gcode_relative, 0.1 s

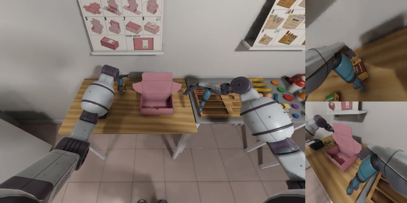R 596 -242 135, -24 52 -82, 91 42 0, 119, tips 21 -14 151, 30 127 154, 6 129 155. L 822 247 33, 0 0 -100, -98 -20 0, 118, tips 21 11 153, 30 -126 155, 6 -127 154. Base. Head 0 52. Camera 133 0 718, 62 0 -79, 0 -100 0

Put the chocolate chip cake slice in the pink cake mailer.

T2 G91 G1 X-0.4 Y0.2 Z-2.2 A0.1 B0.1 C-0.4 S117.5
